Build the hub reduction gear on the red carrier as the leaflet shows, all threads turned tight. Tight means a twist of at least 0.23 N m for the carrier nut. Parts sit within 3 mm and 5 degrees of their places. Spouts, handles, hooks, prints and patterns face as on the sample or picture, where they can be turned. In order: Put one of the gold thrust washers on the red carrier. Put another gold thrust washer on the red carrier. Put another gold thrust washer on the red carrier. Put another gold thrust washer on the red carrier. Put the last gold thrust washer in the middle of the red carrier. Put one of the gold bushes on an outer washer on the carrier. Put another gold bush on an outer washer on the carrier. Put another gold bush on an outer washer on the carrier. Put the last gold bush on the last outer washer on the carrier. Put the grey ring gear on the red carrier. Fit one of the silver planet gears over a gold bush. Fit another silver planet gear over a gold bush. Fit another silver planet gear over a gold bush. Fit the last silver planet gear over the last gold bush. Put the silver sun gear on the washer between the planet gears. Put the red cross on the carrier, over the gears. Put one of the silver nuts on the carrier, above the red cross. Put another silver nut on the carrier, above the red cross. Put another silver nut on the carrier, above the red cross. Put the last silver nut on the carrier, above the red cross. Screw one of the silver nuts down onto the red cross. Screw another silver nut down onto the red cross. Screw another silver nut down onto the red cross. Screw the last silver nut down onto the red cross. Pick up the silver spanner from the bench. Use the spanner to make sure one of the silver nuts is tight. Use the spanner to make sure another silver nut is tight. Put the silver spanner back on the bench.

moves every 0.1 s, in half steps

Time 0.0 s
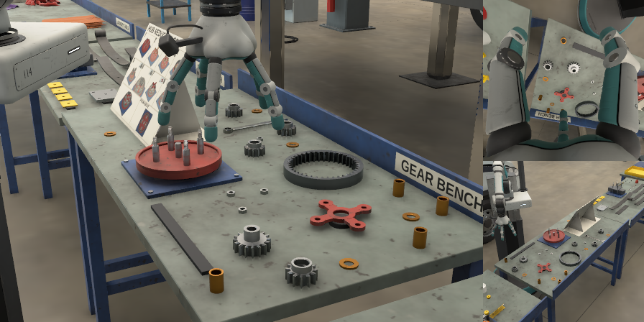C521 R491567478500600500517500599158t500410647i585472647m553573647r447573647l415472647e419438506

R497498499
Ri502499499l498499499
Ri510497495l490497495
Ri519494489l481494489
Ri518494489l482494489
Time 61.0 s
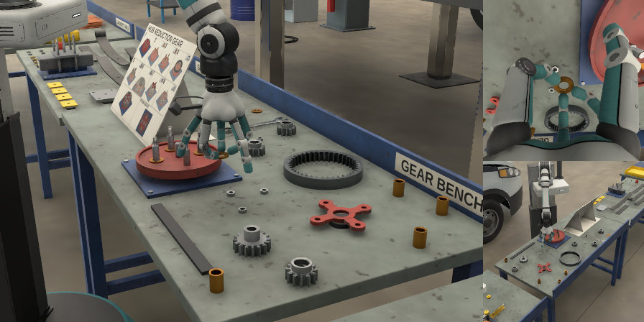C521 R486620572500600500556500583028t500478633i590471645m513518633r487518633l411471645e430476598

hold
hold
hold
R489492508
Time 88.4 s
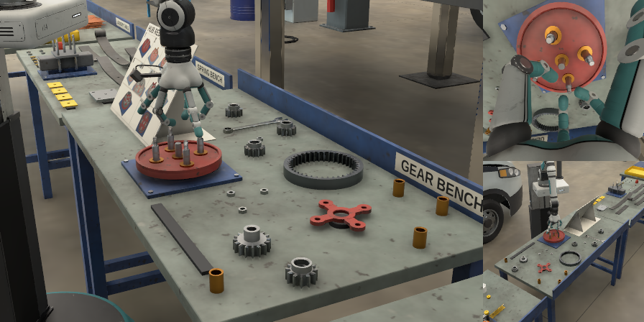C521 R463610604500600500573500568038t500473633i613464629m516521633r484521633l393465634e420456615

R561494528l496498497
R576514534l496498496
R583524539
R584526541l497499497
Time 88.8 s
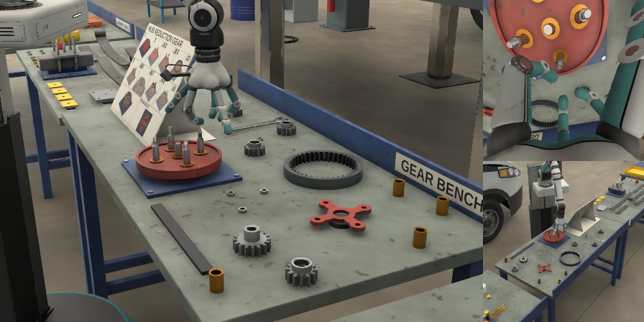C521 R480613611499600500573501568038t500473633i613464629m516522633r484521633l390464632e427462619

R581526540l497499497
R578526537
R567520531l497499497
R552516524
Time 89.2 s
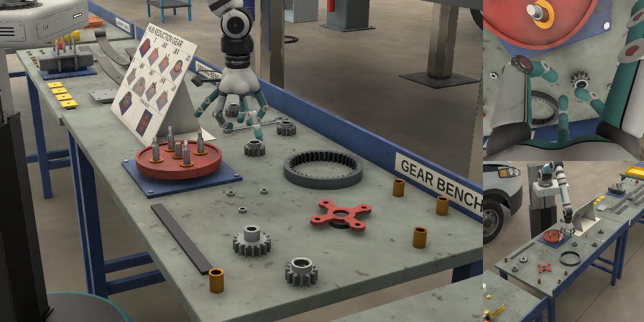C521 R496618619499600500573501568038t500473633i613464629m516522633r484521633l389464631e436473624

R534510516
R520506507
R508500502
hold
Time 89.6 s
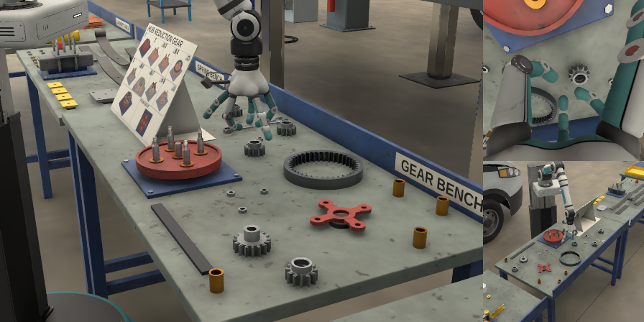C521 R500620621499600500573501568038t500473633i613464629m516522633r484521633l389464631e438476625

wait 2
Rt500498502i499500501m501502502r499502502l499500498
Rt500485510i493502507m509513511r491513511l505502504
Rt500465516i483505513m523531517r477532517l515505511
Rt500448512i476508515m532544512r468544512l517506511
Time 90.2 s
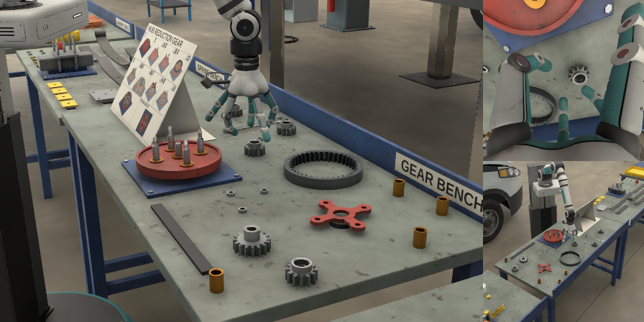C521 R500620621500600500573500568086t500450647i603466637m530541648r470541647l401468641e438476625

Rt500457505i479507512m528539503r472539503l514504508
Rt500473498l507502503
Rt500486497l501500500
Rt500493498l498500498
